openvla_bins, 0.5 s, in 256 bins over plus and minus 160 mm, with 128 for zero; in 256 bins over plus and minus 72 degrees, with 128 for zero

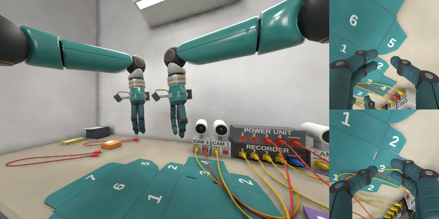R 50 70 361, 7 100 4, -11 -4 99, 21, tips 0 -20 146, 12 19 147, -12 19 147. L -89 70 403, 8 100 -3, -11 4 99, 21, tips 0 19 146, 12 -18 147, -12 -18 146. Base. Head 7 0. Camera 1063, 0 -100 0

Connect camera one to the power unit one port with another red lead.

128 128 128 128 128 128 43 128 128 128 128 128 128 128 128 128 128 128 128 128 128 128 41 128 128 128 128 128 128 128 128 128 143 185 132 128 128
